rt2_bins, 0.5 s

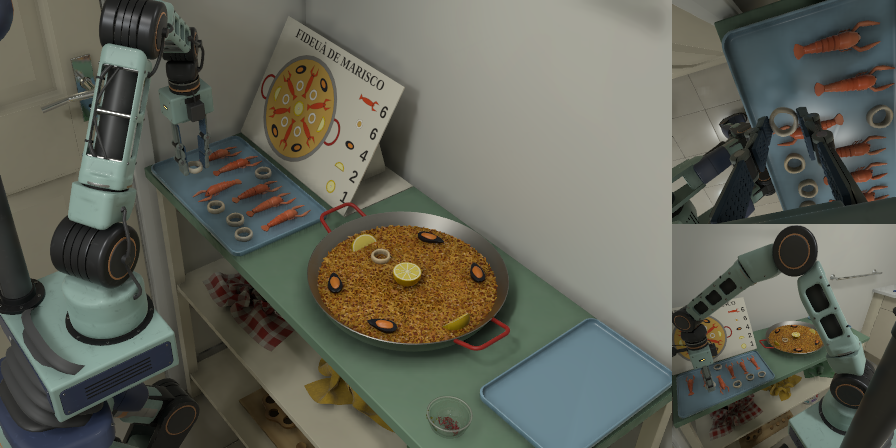R 384 344 851, 1 1 -100, 100 -1 1, 36. Base. Camera -302 -1101 1898, 47 63 -61, 80 -59 0

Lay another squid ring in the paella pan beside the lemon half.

0 166 47 153 128 128 128 202 128 128 128
